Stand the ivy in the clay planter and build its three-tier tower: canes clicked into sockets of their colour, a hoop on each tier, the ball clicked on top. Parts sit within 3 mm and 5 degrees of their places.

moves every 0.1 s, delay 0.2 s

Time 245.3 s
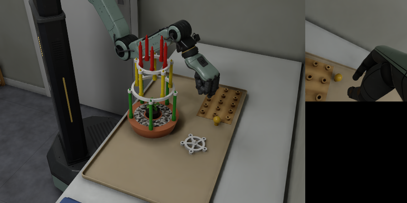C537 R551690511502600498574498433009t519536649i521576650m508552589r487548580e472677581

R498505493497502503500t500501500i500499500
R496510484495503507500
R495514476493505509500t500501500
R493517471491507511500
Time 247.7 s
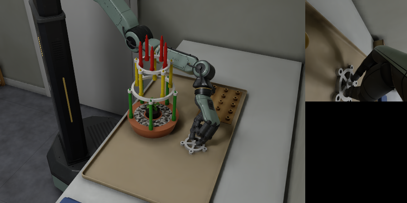C537 R541719477452582470553500415007t519537649i521575650m508552589r487548580e485663574

Rt500502500i500498500
Rt500505500i500495500
Rt500505500i500495500
Rt500505500i501494500
Rt500505500i501494500
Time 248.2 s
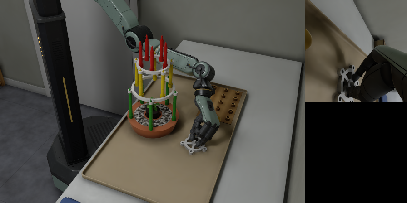C537 R541720477452582470553500415004t519539649i521573650m508552589r487548580e485663574

Rt500500499i501493500
Rt500502499i500495499
Rt500507498i501494497m500500499r500500499
Rt501512497i501492496m500500496r500500496
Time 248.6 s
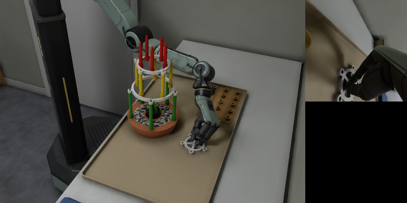C537 R541720477452583470553500415000t519542649i522568651m508552589r487548580e485663574

Rt501512497
R500500500m500500496r500500496
R500497500t501510497m500500496r500500497
R500492500t501508498i501493498m500500496r500500497
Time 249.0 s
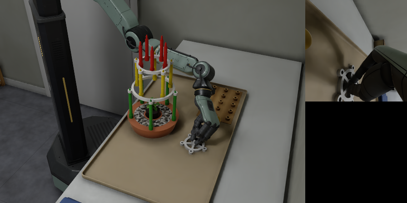C537 R541720477452582470553500415000t519543649i522566650m508553586r487549576e485663574

R500487500t501505499i501495499m500500496r500501497
R500484500t501504499i501496499m500500497
R500484500i501495498m500500499r500501499
R500486500t501504499m500500501
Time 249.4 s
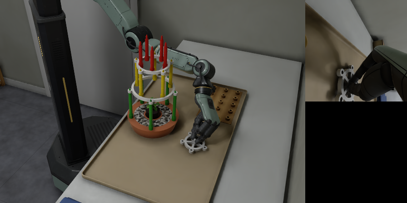C537 R541717477452583470553500415000t519544649i522567651m508553581r487549572e484663574

Rr500500501
R500498500
hold
hold
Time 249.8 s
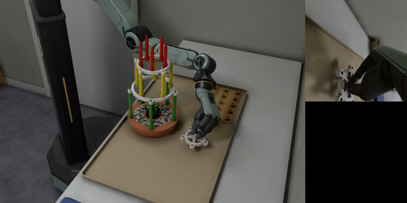C537 R541711477452583470553500415000t519544649i522567650m508553581r487550571e484663574

R500499501
R500497500
R500493500e500493500
R499488500e500487500
R499483500e500482500
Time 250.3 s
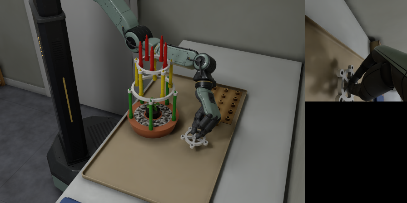C537 R541711477452583470553500415000t519544649i522567650m508553581r487550572e484663574

R499480501e500480500
R500476501e500479500
R500475500e500479500
R500475500e501479499
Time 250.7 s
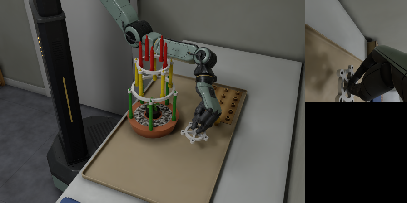C537 R541703477452583470553500415000t519544649i522567650m508553581r487550572e484656574

R500478500e500479500
R500480500e500479500
R500480500e500479500
R500479500e500479500
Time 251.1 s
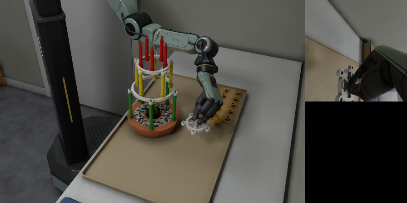C537 R541693477452583470553500415000t519544649i522567650m508553581r487550572e484647574

R500478500e500479500
R500479500e500479500
R500480501e500479500
R500479501e500479500
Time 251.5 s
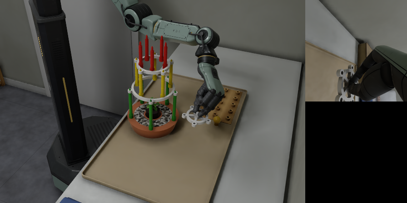C537 R541683477452582470553500415000t519544649i522567650m508553581r487550572e484637574

R500478500e500479500
R500479500e500480500
R500480500e500480500
R500480500e500480500
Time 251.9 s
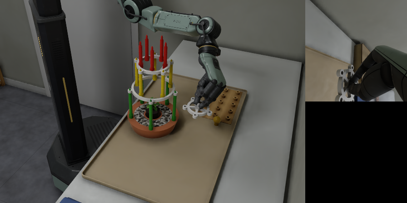C537 R541674477452583470553500415000t519544649i522567650m508553581r487550572e484628574

R500481500e500480500
R500481500e500480500
R500480501t502505499i500496499m500500501e500480500
R500479501e500480500
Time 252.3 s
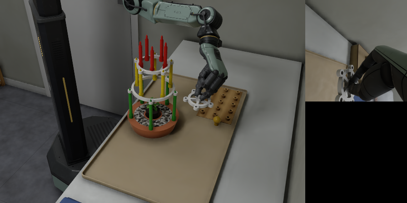C537 R541665477452583470553500415000t519544649i522567650m508553581r487550572e484619574

R500479500e500480500
R499482500e500481500
R499486500e500481500
R500492500e500486500
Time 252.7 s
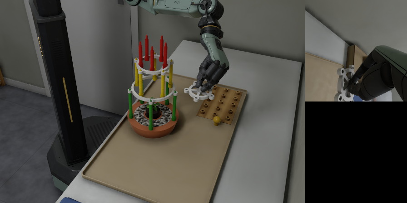C537 R541656477452583470553500415000t520544649i522568651m508553582r487550572e484610574

R500496500
hold
hold
hold
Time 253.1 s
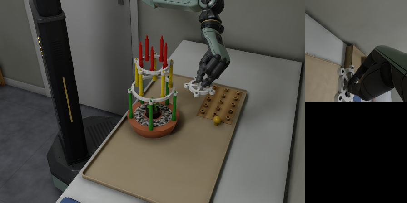C537 R541652477452583470553500415000t520544649i522568651m508553582r487550572e484604574

R500486501500499500500
R500471501500498500500
R500458501499497499500i501494498
R498450501499497499500t501504499i501495499
